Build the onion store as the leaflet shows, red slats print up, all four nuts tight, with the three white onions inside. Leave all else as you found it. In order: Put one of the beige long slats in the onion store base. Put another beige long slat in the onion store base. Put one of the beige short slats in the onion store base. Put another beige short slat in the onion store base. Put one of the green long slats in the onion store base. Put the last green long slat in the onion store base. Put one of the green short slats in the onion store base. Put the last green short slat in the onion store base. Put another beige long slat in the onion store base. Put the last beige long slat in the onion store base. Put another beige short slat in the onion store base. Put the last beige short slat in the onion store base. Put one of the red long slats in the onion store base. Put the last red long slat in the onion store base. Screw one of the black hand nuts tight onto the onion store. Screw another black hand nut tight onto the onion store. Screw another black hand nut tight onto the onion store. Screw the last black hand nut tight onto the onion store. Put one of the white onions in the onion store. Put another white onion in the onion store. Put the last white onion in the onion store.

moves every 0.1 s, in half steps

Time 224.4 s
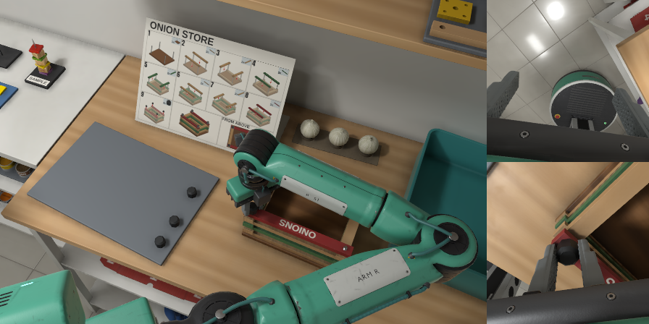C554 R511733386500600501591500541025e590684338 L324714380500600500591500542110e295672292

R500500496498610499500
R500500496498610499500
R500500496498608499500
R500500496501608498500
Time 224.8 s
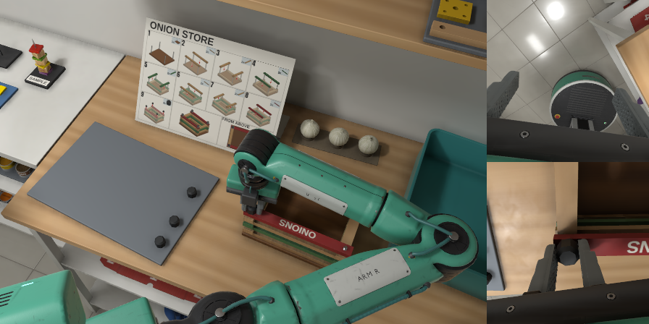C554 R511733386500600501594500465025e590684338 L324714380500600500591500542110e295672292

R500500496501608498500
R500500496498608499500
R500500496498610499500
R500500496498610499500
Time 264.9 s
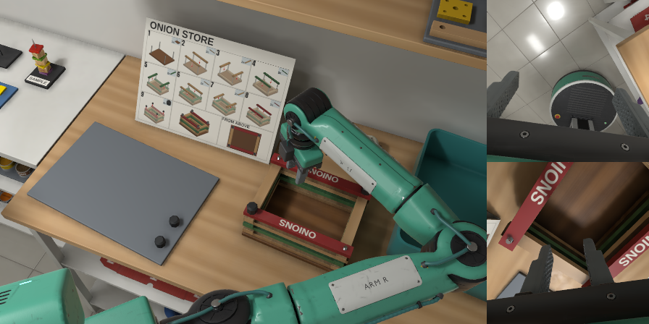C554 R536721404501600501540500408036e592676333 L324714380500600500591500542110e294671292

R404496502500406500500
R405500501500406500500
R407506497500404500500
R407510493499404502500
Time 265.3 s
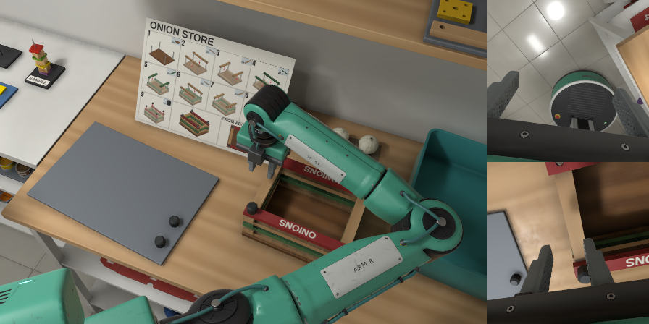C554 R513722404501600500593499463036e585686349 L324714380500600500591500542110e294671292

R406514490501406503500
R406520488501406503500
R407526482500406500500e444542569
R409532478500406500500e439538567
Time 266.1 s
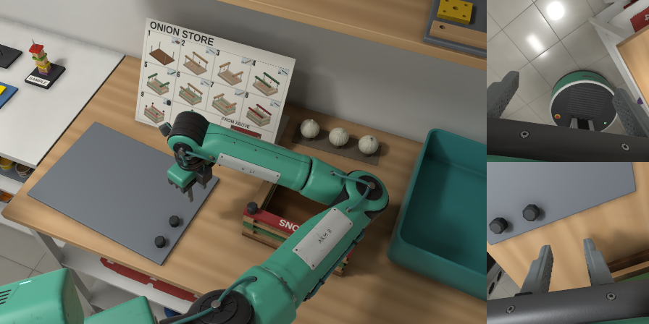C554 R475736397501600500555500584036e561704375 L324714380500600500591500542110e294671292

R425560466499422502500
R440558473499438502500
R463550481502460501500
R481538489502480501500
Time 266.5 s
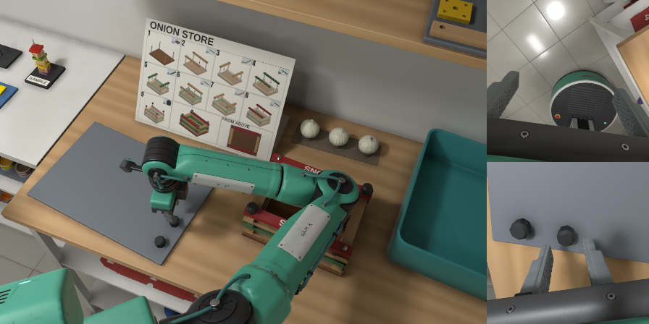C554 R462748392501600500512500599036e551712380 L324714380500600500591500542110e294671292

R496522494500492500500
hold
hold
hold
hold
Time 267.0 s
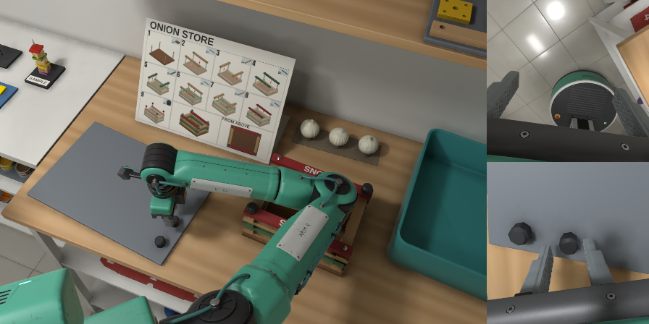C554 R461751391501600500508500600036e551713380 L324714379500600500591500542110e294671292

hold
hold
R503498499
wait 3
R503508499
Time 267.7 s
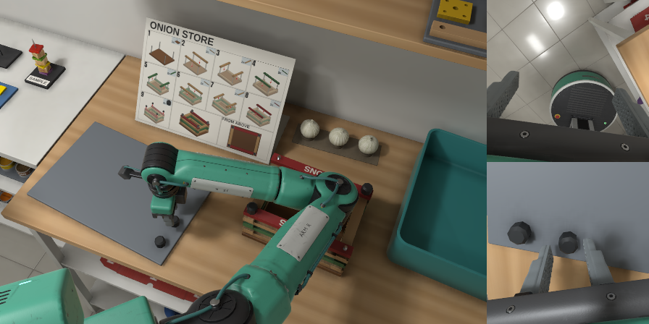C554 R462751391501600500508500600036e551713380 L324714379500600500591500542110e294671292

R507518499
R510526498499502502500
R508528497
R505526498
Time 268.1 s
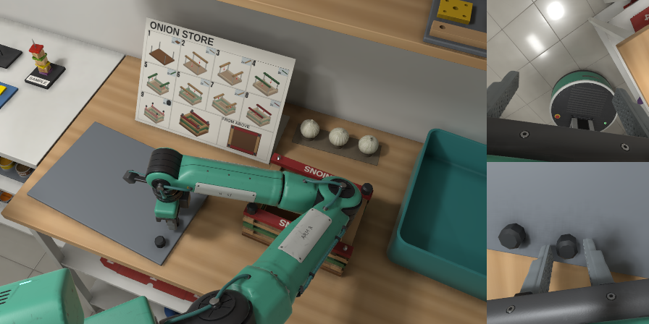C554 R463757392500600500509500600036e553714378 L324714379500600500591500542110e294671292

R501522498
R501512498
hold
hold
hold
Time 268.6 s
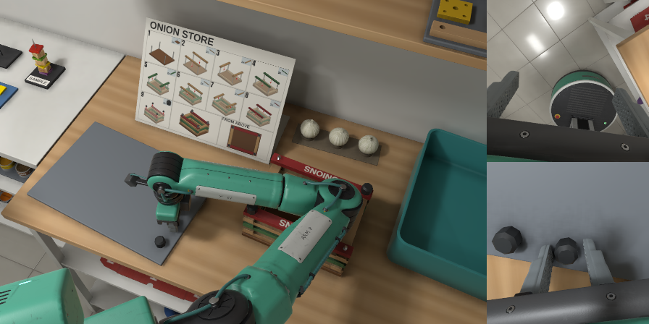C554 R463760392500600500509500600036e554715377 L324714379500600500591500542110e294671292

R499498497502500501464
hold
hold
hold
R503490499
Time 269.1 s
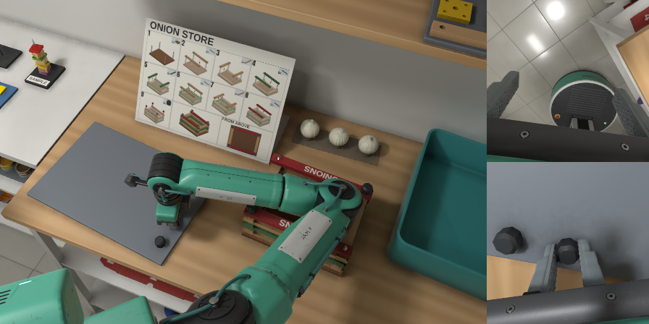C554 R463760391500600501509499600025e554715377 L324714379500600500591500542110e294671292

R503474499501498498500
R515460507500486500500
R534454518500468500500
R559452529500446500500
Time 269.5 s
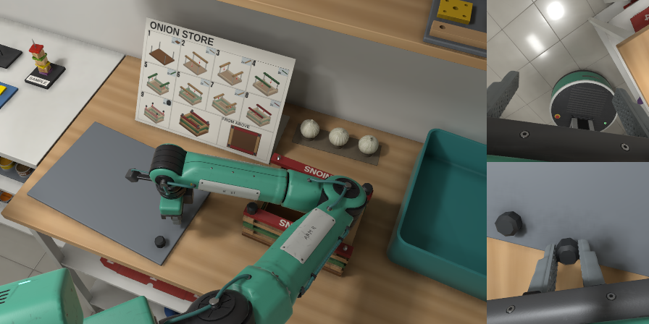C554 R466753393500600501498499600025e557712377 L324714380500600500591500542110e294671292

R577450539500428500500
R587452544500418500500
R590452548500414500500
R592452549500412500500
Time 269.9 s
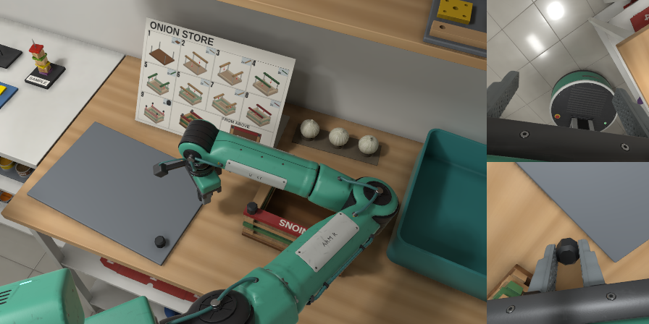C554 R484743403500600501445499584025e569701368 L324714379500600500591500542110e294671292

R592452549500412500500
R592454549501410498500
R590454548501410498500
R590456548500410500500
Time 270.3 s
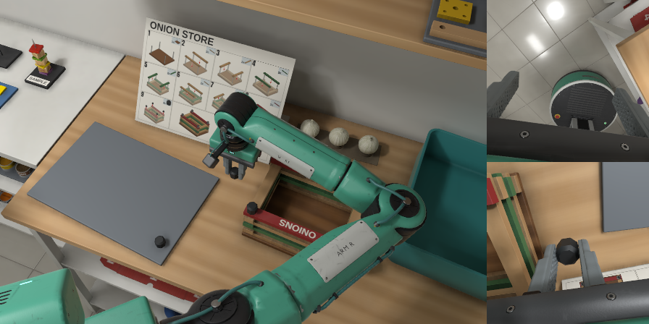C554 R503733413500600500406500534025e577694360 L324714379500600500591500542110e294671292

R592458549500412500500
R587462544500416500500
R577470539501424498500
R558482531503440499500
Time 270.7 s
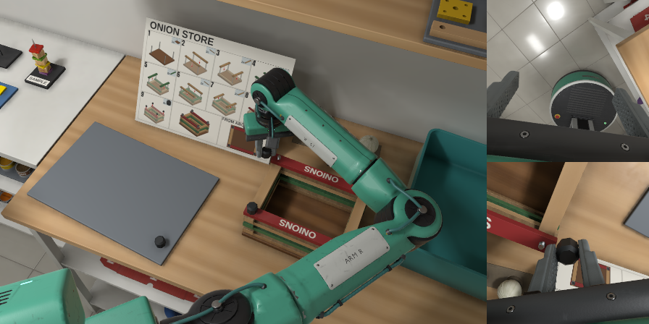C554 R521726423500600500403500476025e581690355 L324714380500600500591500542110e294671292

R539496520503460499500
R522502510500478500500
R508500502500490500500
R501498498
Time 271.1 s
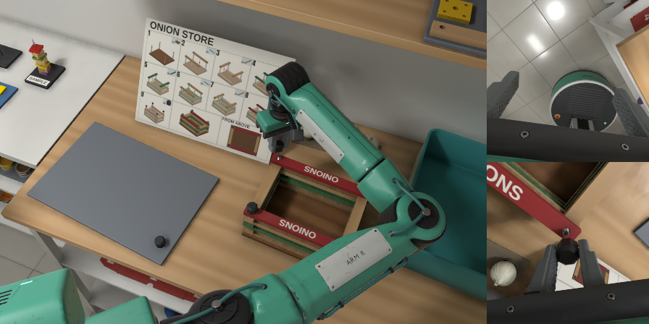C554 R527726426500600500410500457025e582689354 L324714380500600500591500542110e294671292

hold
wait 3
R497498497
R495498496
hold
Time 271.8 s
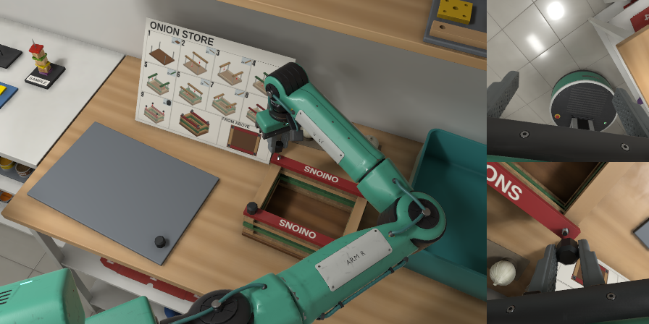C554 R526726426500600500410500457025e582689354 L324714380500600500591500542110e294671292

hold
hold
R503504493
R505508489
R506512487
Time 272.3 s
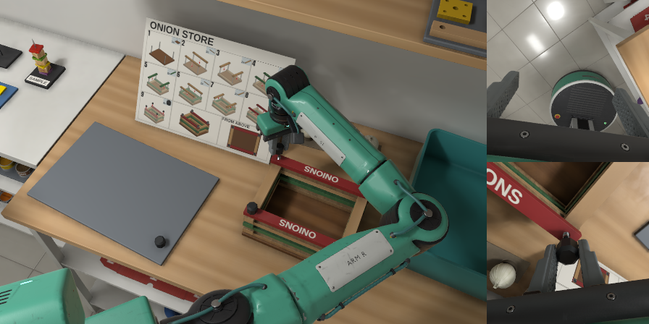C554 R527727425500600500410500457025e583689353 L324714380500600500591500542110e294671292

R503514488
R502512492
R500510496
R499508497
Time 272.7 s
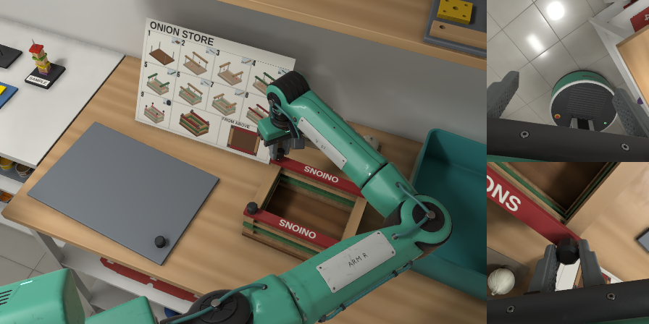C554 R528730424500600500410500457025e584688351 L324714380500600500591500542110e294671292

R499508497
R499508497
R499508497
R499510497
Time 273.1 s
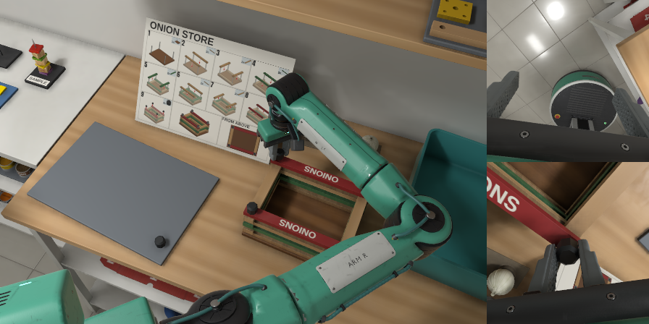C554 R528731424500600501410501457025e584688351 L324714379500600500591500542110e294671292

hold
hold
R501498498
R501486498
R495472506
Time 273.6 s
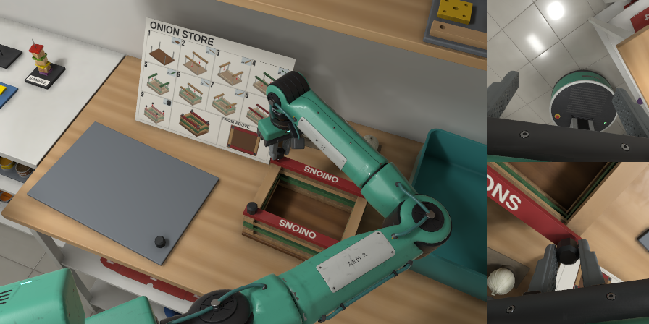C554 R528730424500600500410500457025e584688351 L324714380500600500591500542110e294671292

R491464511e487504525
R493474510
R497488503
hold
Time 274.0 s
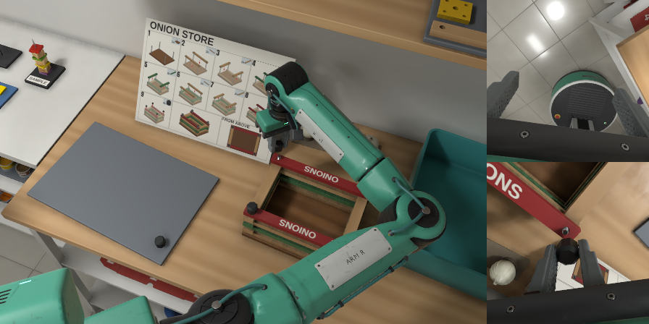C554 R527726426500600500410500457025e582689354 L324714380500600500591500542110e294671292

hold
R503502493
R504508486
R505514485
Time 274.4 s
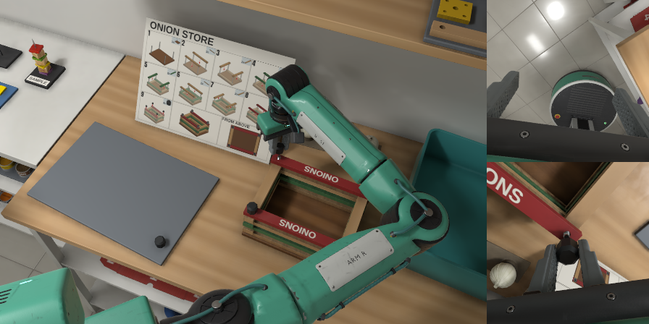C554 R527727425500600500410500457025e583688353 L324714380500600500591500542110e294671292

R504514486
R503512493
R502510496
R499510497
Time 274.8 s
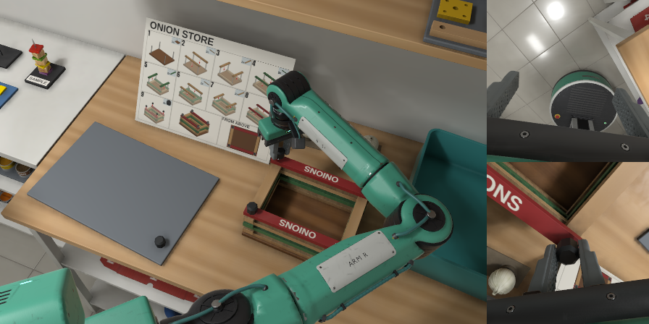C554 R528730424500600500410500457025e584687351 L324714380500600500591500542110e294671292

R499508497
R499508497
R499506497
R499504497
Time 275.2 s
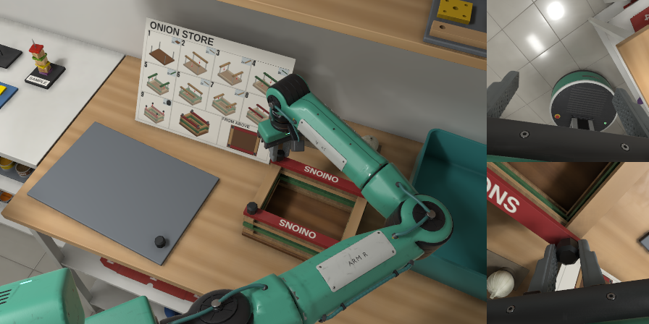C554 R528732424500600500410500457025e584688351 L324714380500600500591500542110e294671292

hold
hold
R499500497500546500500
R499500497500592500500
R499500497500614500500
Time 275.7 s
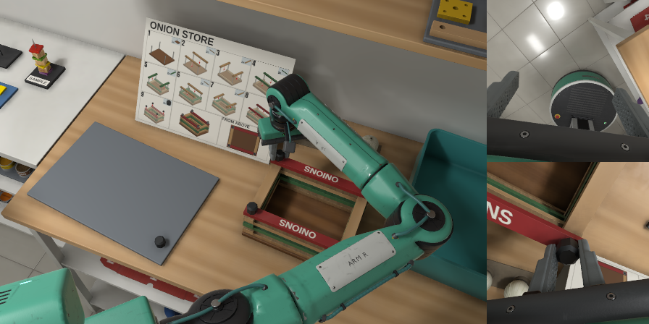C554 R528732424500600500401500487025e584688351 L324714380500600500591500542110e294671292

R499500497500616500500
R497500497500616500500
R497500497500616500500
R497500497500616500500
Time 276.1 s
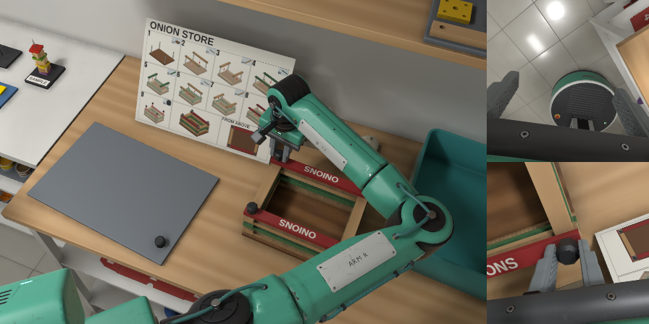C554 R528732424500600501423500564025e584688350 L324714380500600500591500542110e294671292

R497500497498616499500
R497500497498616499500
R497500497498618499500
R496500498498616499500
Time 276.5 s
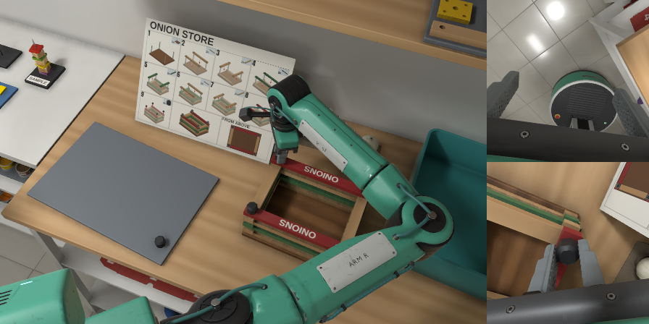C554 R528732424500600501495499600025e584688350 L324714379500600500591500542110e294671292

R496500498498616499500
R496500498498616499500
R496500498498616499500
R496500498500616500500
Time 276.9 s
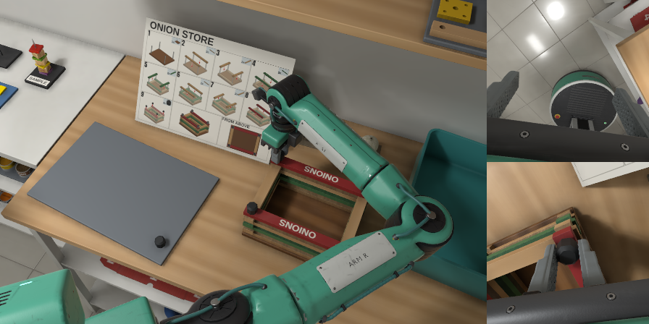C554 R528732424500600500570499571025e584688350 L324714379500600500591500542110e294671292

R496500498500616500500
R498500499500616500500
R498500499500616500500
R498500499500616500500
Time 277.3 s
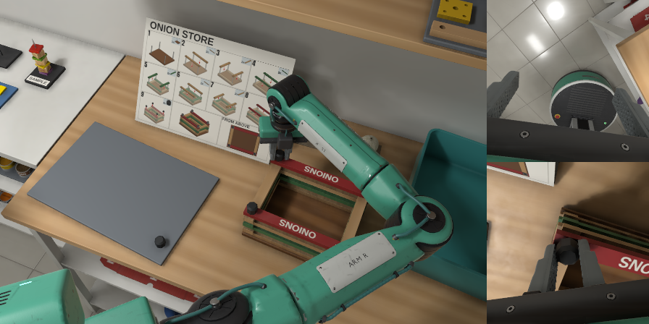C554 R528732424500600500600500496025e584688350 L324714379500600500591500542110e294671292

R498500499500616500500e498500508
R498500499498616499500
R498500499499616497500
R500500500499616497500
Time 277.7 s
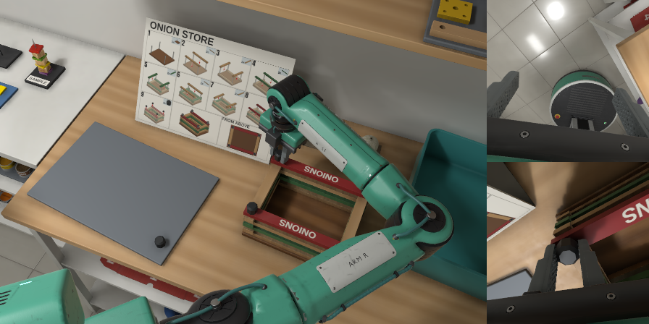C554 R528732424500600501565501424025e584688350 L324714379500600500591500542110e294671292

R500500500499616497500
R500500500498616499500
R501500498498618499500
R501500498498618499500
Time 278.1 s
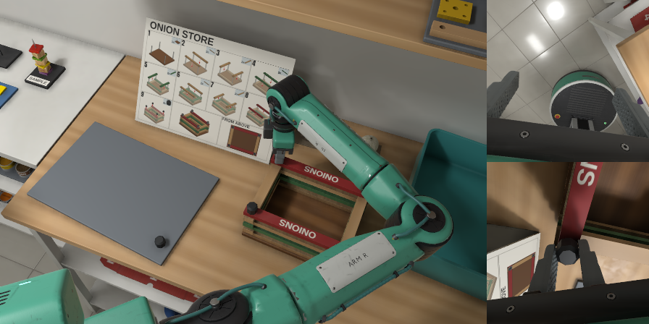C554 R528732424500600501487501401025e584688350 L324714379500600500591500542110e294671292

R499500497498608499500
R499500497498570499500
hold
hold
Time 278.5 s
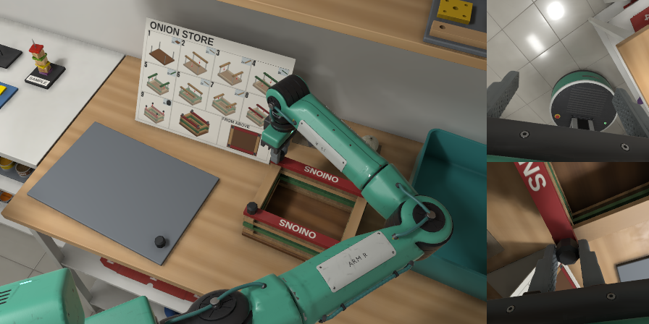C554 R528732424500600501440501420025e584688351 L324714380500600500591500542110e294671292

hold
R499500497498490499510
R499500497498474499508
R499500497499440502500
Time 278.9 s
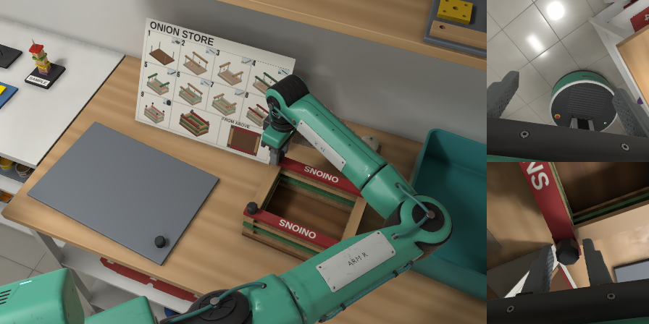C554 R528732424501600501443501418035e584688351 L324714380500600500591500542110e294671292

R499498497499408502500
R500496496500392500500
R499496497500388500500
R501496498502388501500
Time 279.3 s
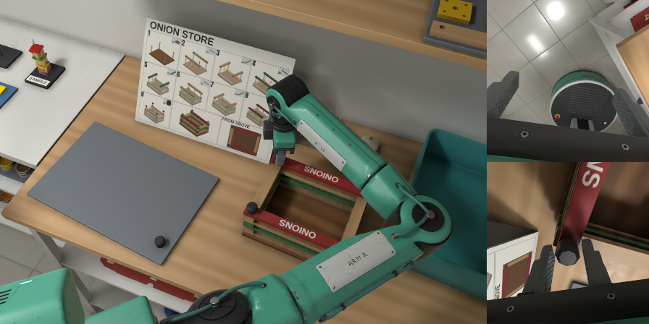C554 R528733424500600500515500401033e584688351 L324714380500600500591500542110e294671292

R499498497502386501500e500498504
R499498497500388500500
R499496497500388500500
R499498497500388500500
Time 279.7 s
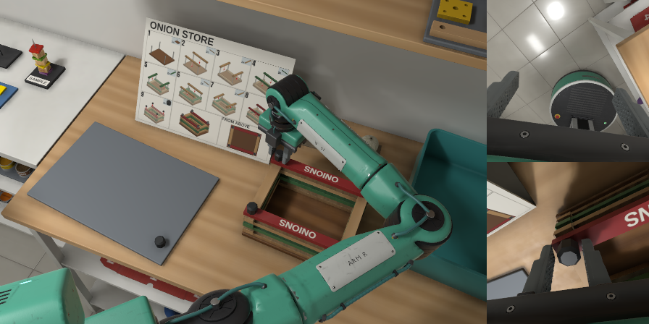C554 R528733424500600500582500443033e584688351 L324714380500600500591500542110e294671292

R499496497502386501500
R499496497501386503500
R499496497499388502500
R499498497500388500500
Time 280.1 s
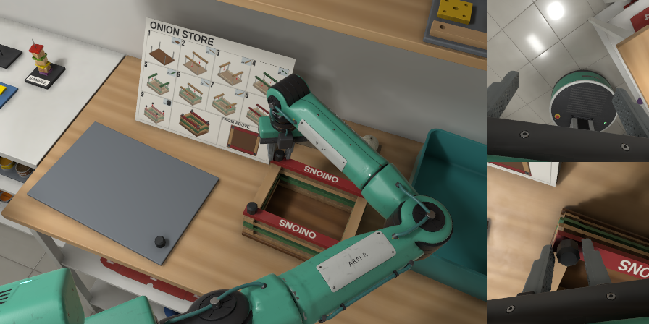C554 R528732424500600500598500520033e584688351 L324714379500600500591500542110e294671292

R499498497500388500500
R500498496500388500500
R499498497500388500500
R499498497502386501500
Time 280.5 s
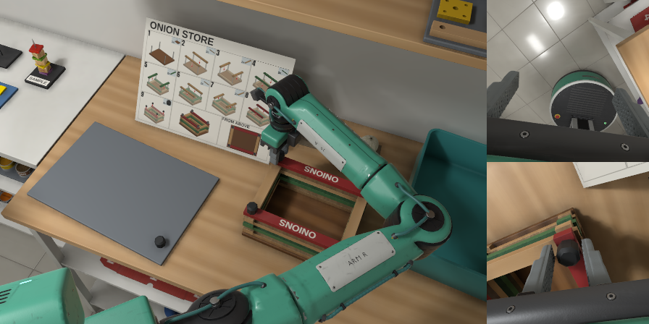C554 R528732424501600500561500579033e584688351 L324714380500600500591500542110e294671292

R499496497501386503500
R501496498499388502500
R499498497500388500500
R499498497500388500500e498496505 Le503504503
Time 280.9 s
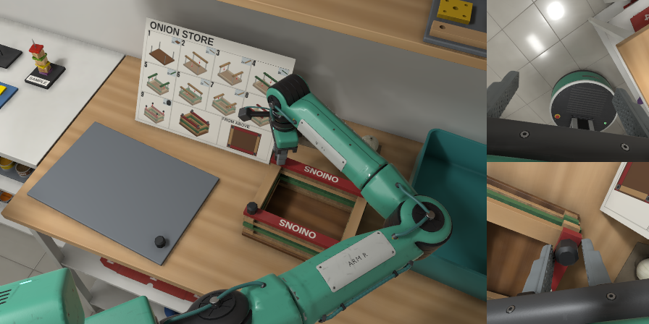C554 R528732424500600500475500597033e584688351 L324714380500600500591500542110e294671292

R499496497500388500500
R499494497502388501500
R500498496500386500500
R499498497500386500500
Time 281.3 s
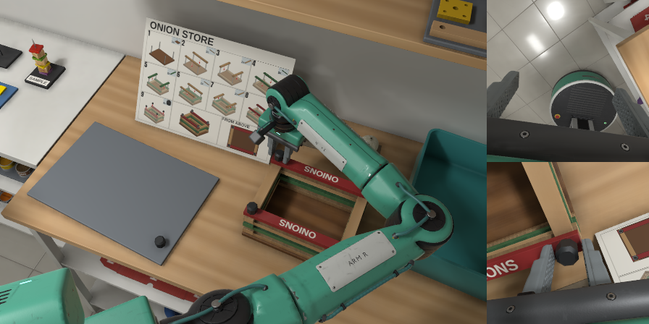C554 R528732424500600501412500548033e584687350 L324714380500600500591500542110e294671292

R499498497499388502500
R499498497499388502500
R499498497500396500500
R499498497500432500500
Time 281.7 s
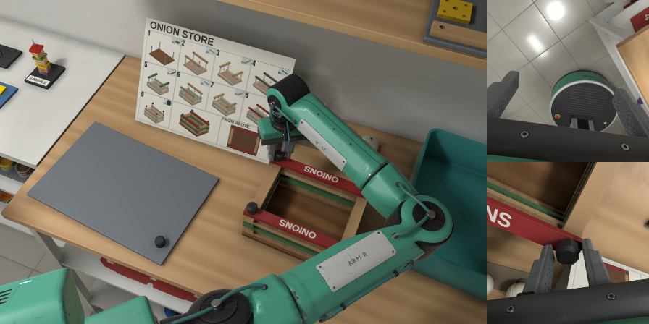C554 R528732424500600500404500472033e584688351 L324714380500600500591500542110e294671292

hold
R499496497500496500500
hold
R499498497502502501467
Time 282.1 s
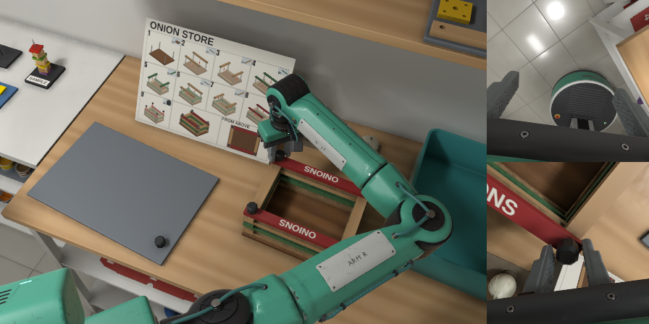C554 R528732424500600500408500460033e584688351 L324714380500600500591500542110e294671292

R499498497502508501500
R499498497500520500500
R499498497501556498500
R499498497501592498500
